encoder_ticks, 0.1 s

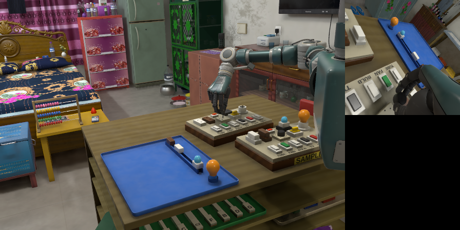R joints 82 88 -87 76 128 -84 -89, 415 -491 103, 0 0 -100, 29 96 0, 18, tips 15 30 124, 24 62 125, 6 64 125, -10 43 56, -22 42 51. Torso joints 597. Base. Camera 189 749 528, 32 -89 -33, -95 -32 -6
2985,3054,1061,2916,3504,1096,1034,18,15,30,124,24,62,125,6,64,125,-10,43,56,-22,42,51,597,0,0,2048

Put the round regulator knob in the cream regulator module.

2969,3066,1059,2879,3515,1141,1066,2,17,45,120,22,55,123,6,56,122,-10,44,56,-21,41,51,597,0,0,2048
